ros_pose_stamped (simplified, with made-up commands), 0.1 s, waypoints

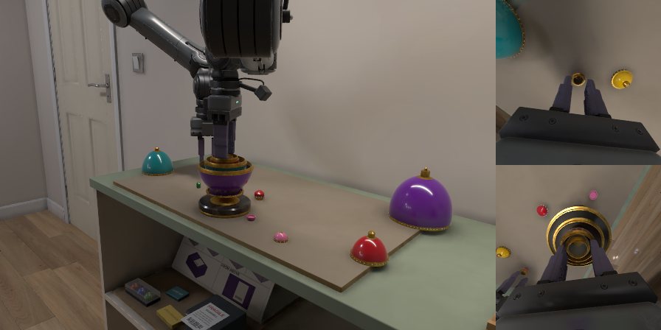R 179 5 146, 0 1 -100, -77 -64 0, 42. L 274 241 61, 0 0 -100, 86 -50 0, 25. Base. Camera -273 -694 335, 57 78 -26, 81 -59 2
right_pose: {position: {x: 0.1788, y: 0.0052, z: 0.1465}, orientation: {x: -0.906, y: 0.422, z: 0.003, w: 0.004}}
right_gripper: {position: 0.0420}
left_pose: {position: {x: 0.2740, y: 0.2411, z: 0.0615}, orientation: {x: 0.867, y: 0.498, z: -0.001, w: 0.002}}
left_gripper: {position: 0.0250}
base: {forward: 0.0000, left: 0.0000, turn_left: 0.000}

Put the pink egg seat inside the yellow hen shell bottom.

right_pose: {position: {x: 0.1786, y: 0.0009, z: 0.1514}, orientation: {x: -0.906, y: 0.424, z: 0.000, w: 0.002}}
right_gripper: {position: 0.0290}
left_pose: {position: {x: 0.2741, y: 0.2406, z: 0.0624}, orientation: {x: 0.867, y: 0.498, z: 0.000, w: 0.002}}
base: {forward: -0.0001, left: 0.0002, turn_left: 0.000}
